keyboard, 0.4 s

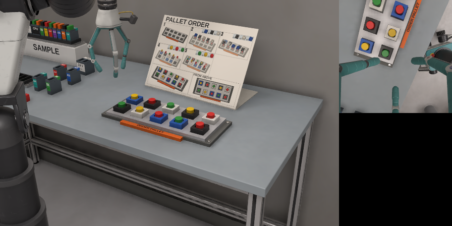R -197 488 1295, 0 100 0, -67 0 -74, 74, tips 0 -43 199, 38 22 199, -38 22 199. Base. Camera 675, -1 45 89, 100 2 0

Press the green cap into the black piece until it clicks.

esc
